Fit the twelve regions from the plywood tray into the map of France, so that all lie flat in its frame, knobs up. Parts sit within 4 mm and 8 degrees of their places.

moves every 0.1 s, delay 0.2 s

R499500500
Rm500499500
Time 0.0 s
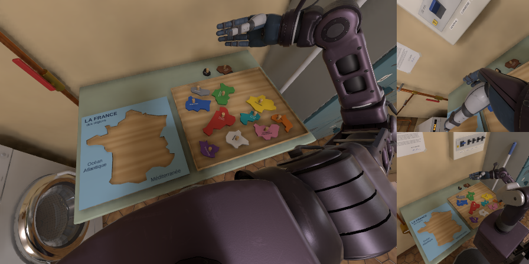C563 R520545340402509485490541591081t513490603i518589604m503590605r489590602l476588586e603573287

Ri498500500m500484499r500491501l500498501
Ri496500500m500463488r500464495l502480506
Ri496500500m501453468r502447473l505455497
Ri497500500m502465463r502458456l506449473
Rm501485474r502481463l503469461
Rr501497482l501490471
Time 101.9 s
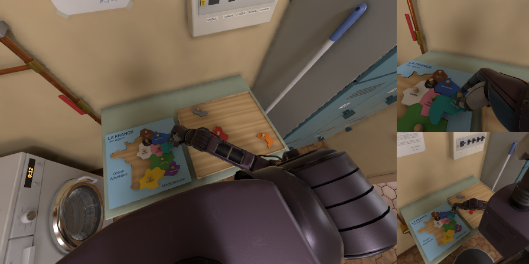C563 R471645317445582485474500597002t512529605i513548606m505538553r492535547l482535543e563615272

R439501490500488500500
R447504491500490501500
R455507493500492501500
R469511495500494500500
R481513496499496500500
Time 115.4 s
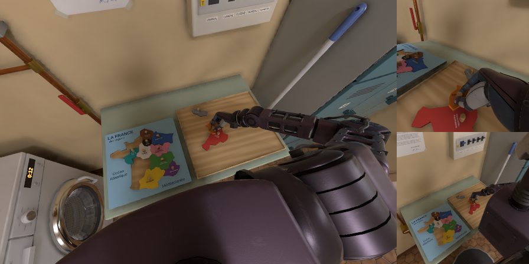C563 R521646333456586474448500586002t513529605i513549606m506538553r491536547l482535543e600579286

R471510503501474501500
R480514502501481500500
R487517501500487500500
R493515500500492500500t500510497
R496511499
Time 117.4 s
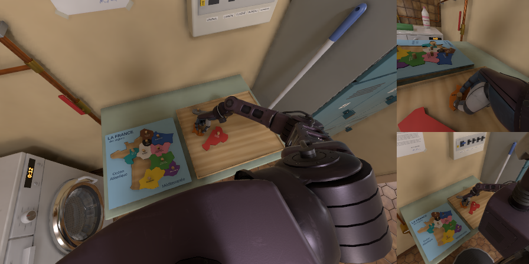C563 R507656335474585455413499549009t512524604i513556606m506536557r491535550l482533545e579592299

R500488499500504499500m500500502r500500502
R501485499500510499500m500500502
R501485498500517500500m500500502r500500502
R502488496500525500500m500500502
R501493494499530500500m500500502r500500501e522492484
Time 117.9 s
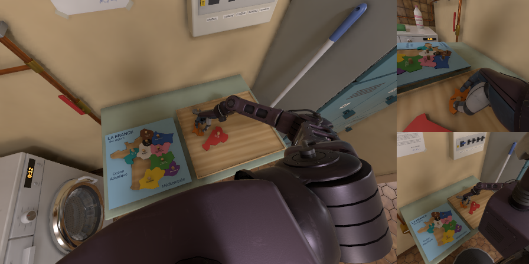C563 R507650334468586459421500562012t512522604i513557605m505536560r492534554l482532550e585588297

R499495493499530502500e515509473
R498496493500531502500e507524461
R500498494500533501500e498534452
R501499495500534501500e488540446
R501501495500535501500e476542443
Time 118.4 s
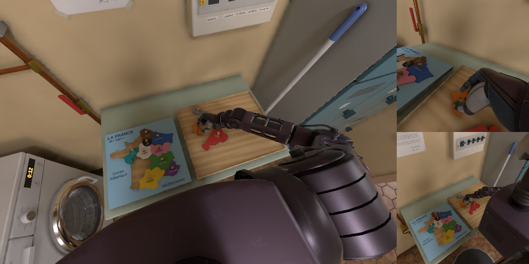C563 R507647332451585479460500592012t512522604i513558605m505536562r492534555l482532550e591591286

R501501495500536500500
R501502495499536500500
R500502495499535500500
R499503494500535500500
R499503494500534500500e448517467
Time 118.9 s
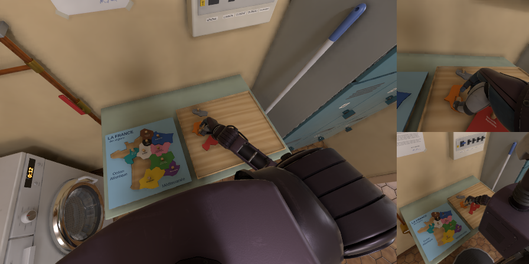C563 R508647331447583516528500596012t512522604i513558605m505536562r492534555l482532550e572615253

R498503495500530500500e459510482
R497503496500524500500e464507487
R497504497500518500500e468505489
R498504498499514499500e475502493
R498502499499509499500
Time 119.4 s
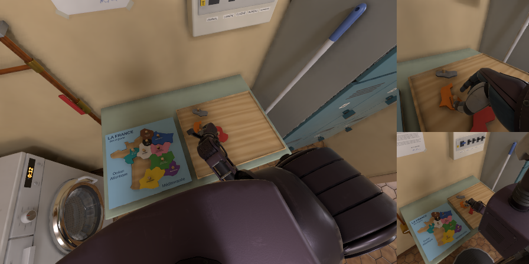C563 R508647330459583538569500573012t512522604i513558605m505536562r492534555l482532550e553619243

R498502499500506500500
R498502499
hold
R499501500
hold
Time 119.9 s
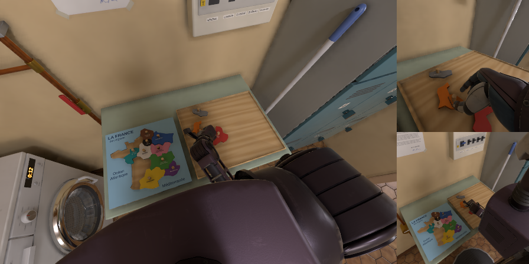C563 R508649329464583543577500563012t512522604i513558605m505536562r492534555l482532550e545620240

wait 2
R498504504
R498509509
R497513510500501500500
R497514508i500499500
R497511505t501504499i501495499m500501499
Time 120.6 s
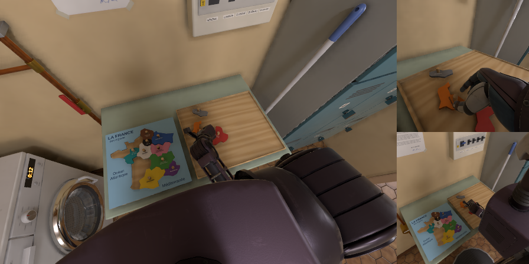C563 R508651332464583543577500563012t512522604i513558605m505536562r492534555l482532550e544621243

R498507502t500502500i500497500m500501500
Rt500503499i500496499
Rt501507499i501493498m500500498r500500498l501501498
Rt500499500i500499500m500500501r500499500l500501500
Rt500502500i500497500m500500499r500500499l500500499
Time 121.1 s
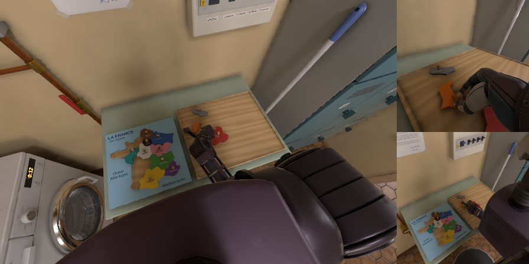C563 R507656334465583543578500563008t513525604i513553605m505537562r492534555l482532550e543621244

Rt499498501i499503501m500500501r500500501l500500501
Rt500504499i500497499m500500499r500501500l501500500
Rt500502501i500498501m500500501r500500501l500500501
Rt500503501
Rt500499500i500501500
Rt501504498i501496498m500500499r500500499l500500499
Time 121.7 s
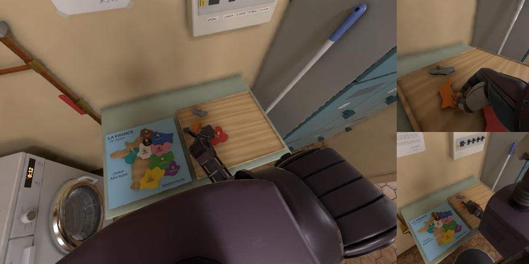C563 R507656334465583543578500563003t513528604i513550605m505537561r492534555l482533550e543621244

Rt501507497i501494497m500500497r500500497l501500498
R499495500t501506498
R499489500t500507498i501494498m500500497r500500498l501501498
R499484499m500500497r500500498l501500498
R499481500r500500498l500500498
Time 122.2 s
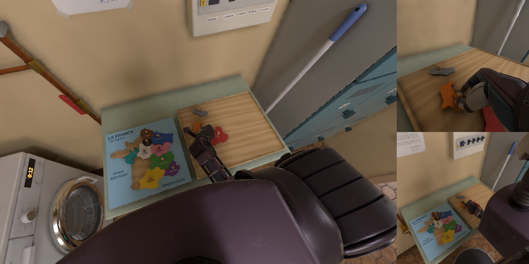C563 R507654334465583543578500563002t513529603i513549604m506537559r492534553l482533548e543621244

R499485500m500500497r500500498l500500498e501501503
R499490500
R499495500m500500498r500500498l500500498
Rm500500498r500500498
hold
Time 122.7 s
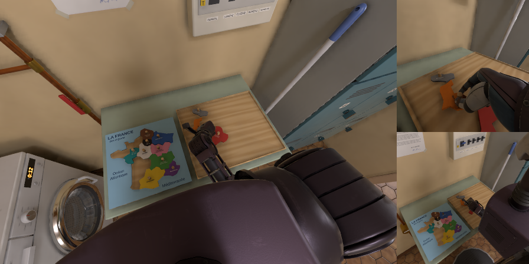C563 R507647334465583543578500563002t512529603i514549604m506537555r492534550l482533545e543621244

hold
R495498500501497500500m500501499r500501499l500501499
R490495499501494500500
R483495498500488500500
R476497497500482500500
R467498496501476501500t502506498r499501499l500501499e518499516
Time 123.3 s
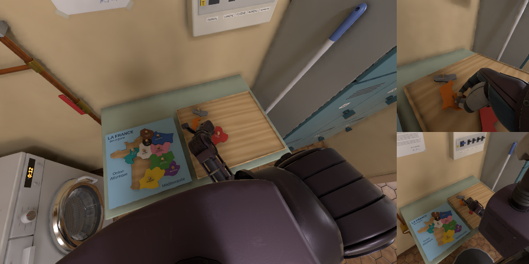C563 R505645333462583542574500568002t512529603i514549604m506538553r492534548l482534543e544621245

R460499496501471502500e527498530
R457500495501469502500e526496537
R456501495500467502500
R454500495500466502500
R453500495500466501500
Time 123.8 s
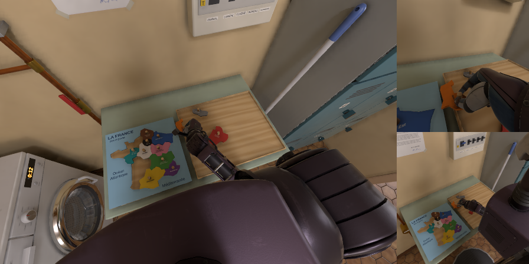C563 R487645331447581523539499592002t514529603i514549604m506538553r491535547l481535542e553620256

R452500495500466501500t500506499r500501500
R453500496499467501500
R453499496499467500500
R453499496500467500500
R453500495500467501500
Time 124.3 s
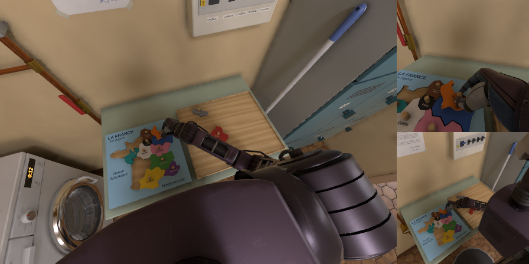C563 R462645327442580488479500598002t514529604i514549604m506538553r491536547l481535542e553616279

R456502495499469500500
R461504496499472500500
R468506498500478500500
R477509498501485501500
R484511498500489501500
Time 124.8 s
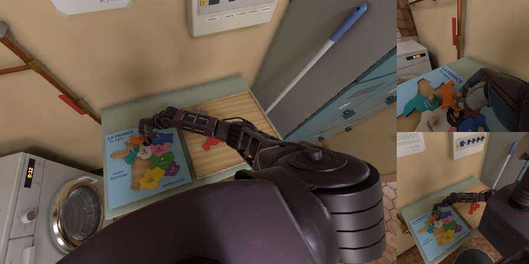C563 R438647324460580456426500568002t513529604i514549604m506538553r491536547l481535542e533601305

R491510498500494500500
R496507499
R499504499
hold
R499501499
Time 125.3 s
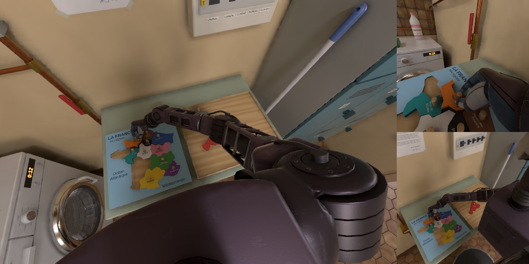C563 R432652323466580451418500557002t513529604i514549604m506538553r491536547l481535542e525599305

hold
hold
hold
hold
hold
